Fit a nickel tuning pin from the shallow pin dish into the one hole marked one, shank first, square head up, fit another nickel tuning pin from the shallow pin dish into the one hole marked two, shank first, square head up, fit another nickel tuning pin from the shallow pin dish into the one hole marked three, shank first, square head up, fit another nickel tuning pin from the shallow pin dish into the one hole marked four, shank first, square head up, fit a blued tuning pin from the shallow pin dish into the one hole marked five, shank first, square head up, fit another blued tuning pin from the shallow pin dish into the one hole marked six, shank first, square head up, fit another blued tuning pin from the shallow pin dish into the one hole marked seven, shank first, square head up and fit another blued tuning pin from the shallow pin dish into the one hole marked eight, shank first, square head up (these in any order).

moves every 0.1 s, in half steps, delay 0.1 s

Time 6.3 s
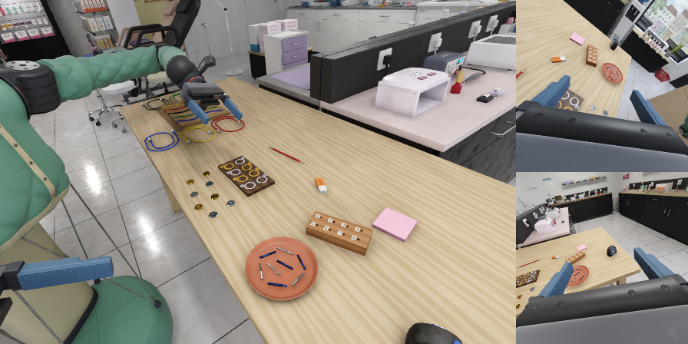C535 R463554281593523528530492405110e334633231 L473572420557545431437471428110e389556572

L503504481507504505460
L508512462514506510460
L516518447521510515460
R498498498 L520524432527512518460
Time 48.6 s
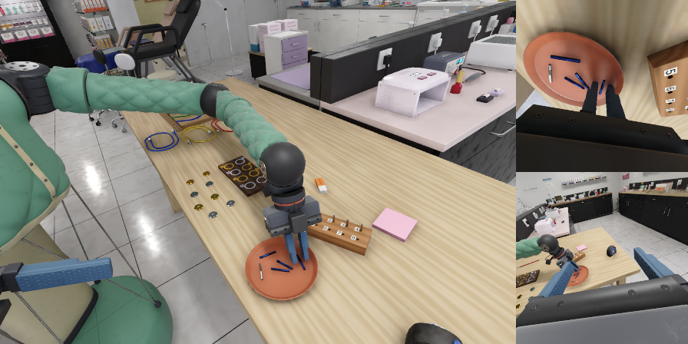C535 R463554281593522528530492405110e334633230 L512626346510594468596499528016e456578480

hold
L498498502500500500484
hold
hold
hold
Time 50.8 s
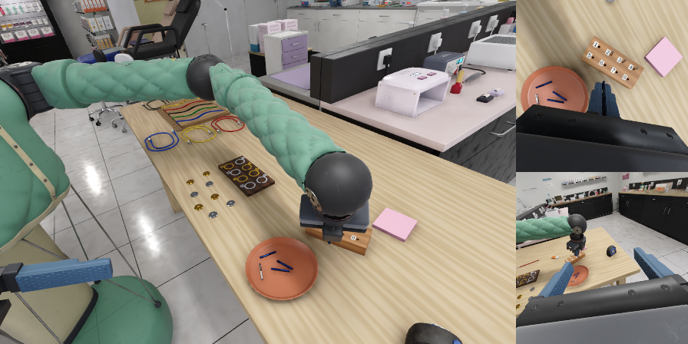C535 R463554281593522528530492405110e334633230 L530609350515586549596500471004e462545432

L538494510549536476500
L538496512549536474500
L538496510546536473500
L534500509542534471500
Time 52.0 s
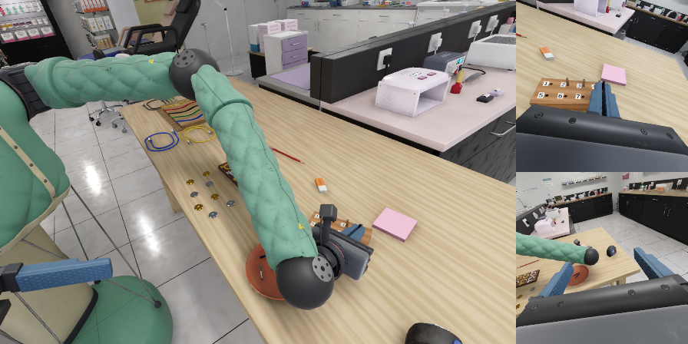C535 R463554281593522528530492405110e335633230 L545613353563534569574500432004e459540418

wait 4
L498498502
L498500502
L496502503498502500500
L496504501
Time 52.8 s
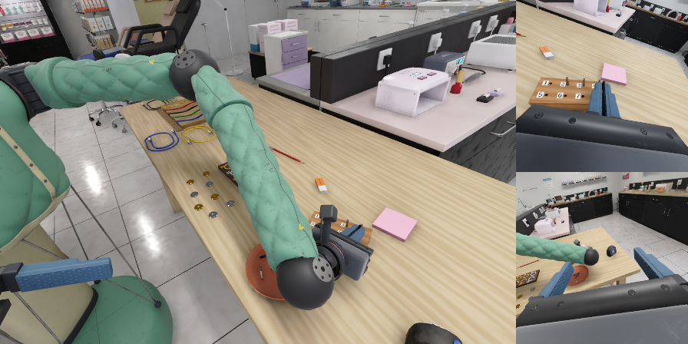C535 R463554281593522528530492405110e335633230 L545614353564534569574500432004e459540418

L498502502
L498502502
L498502502
L498504502
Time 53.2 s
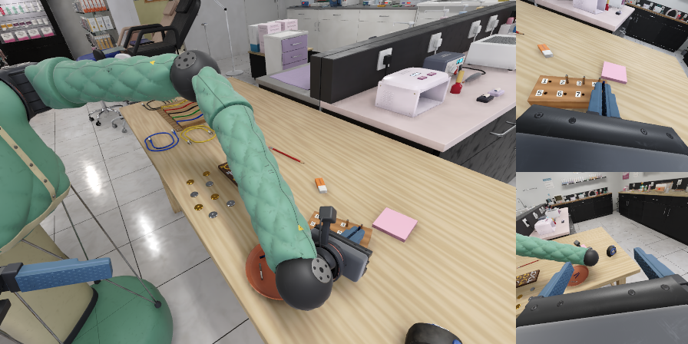C535 R463554281593522528530492405110e335633230 L545615353564535569573500432004e459541419

L498508502
L498508502
L496506503
L496504503
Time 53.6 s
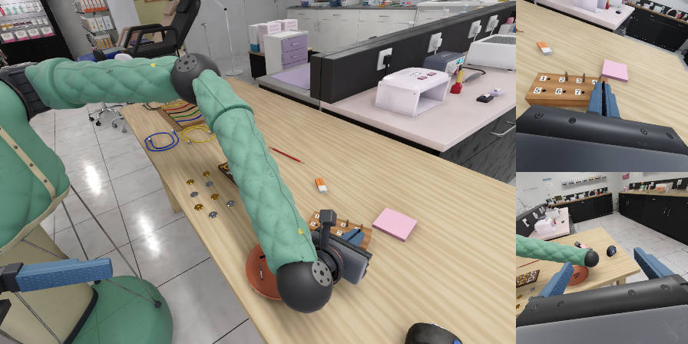C535 R463554281593522528530492405110e335633230 L545617353564535569573500432004e459542418

L498504502
L498504502
L498502502
hold
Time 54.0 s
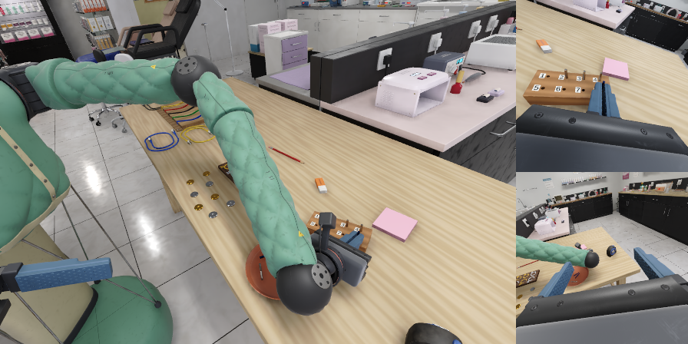C535 R463554281593522528530492405110e335633230 L545619353564535569573500432004e459543418

hold
L496496503500500500510
L496496503500500500509
L498496502
hold
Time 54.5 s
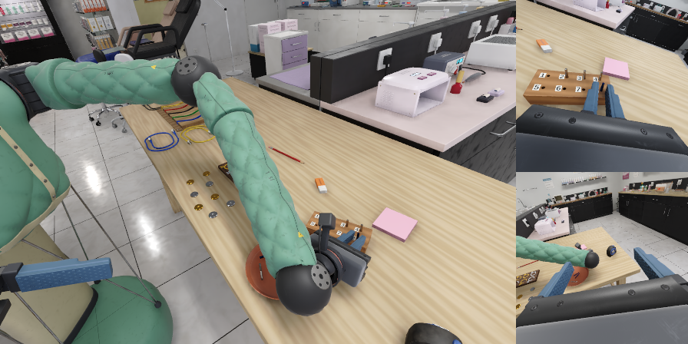C535 R463554281593522528530492405110e335633230 L545619353564535569573500432014e459543418

hold
hold
L498486502
L496474503
L490464502496496503500
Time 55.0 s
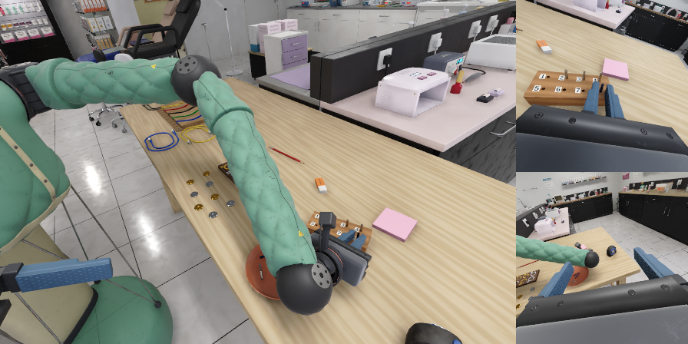C535 R463554281593522528530492405110e335633230 L545617352564535569573500432013e459543418

L482464501491492507503
L469470499480486515500
L457482497471480523500e503506508
L444492495464476528500e505514517
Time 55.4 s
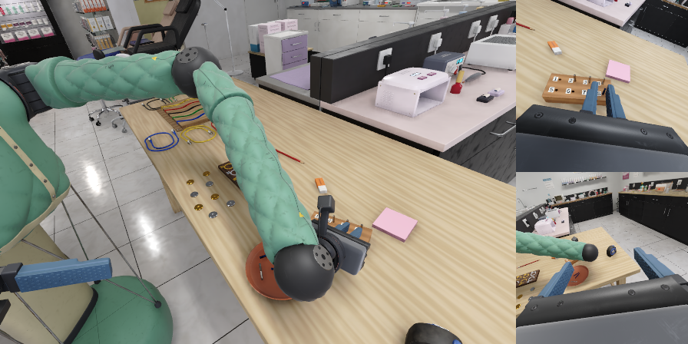C535 R463554281593522528530492405110e335633230 L540611352556546569578499437016e459539421

L436496492458472529500e507526529
L434498494456470527500e508526535
L434498492453470526500e506506538
L434500490451470524500e507508543
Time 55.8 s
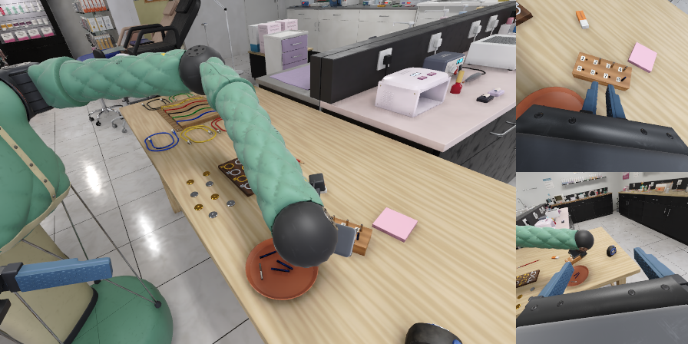C535 R463554281593522528530492405110e335633230 L527611350531575559589499454016e461541430

L434498490449470522500
L432502490448470518500
L434500492448470516500
L432500490448470514500e501554583
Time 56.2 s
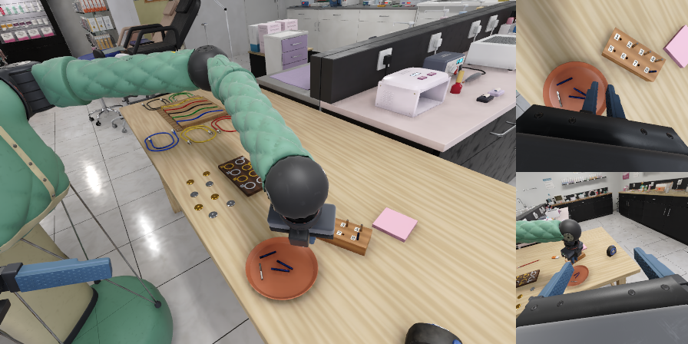C535 R463554281593522528530492405110e334633231 L514611347510594532597499474016e463543445

L432500490445470511500e496568590
L431502488444470507500e490586591
L434506490446470504500
L440522491450474502500
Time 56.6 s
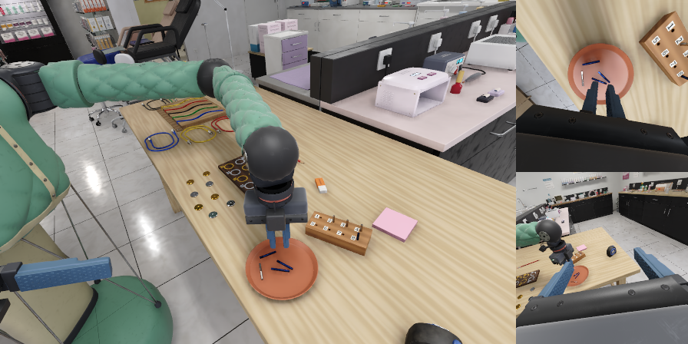C535 R463554281593522528530492405110e334633230 L500611344501600495600499496016e462556466

L448530492458478501500
L461540494468484501500
L475540498480490499500
L488532500
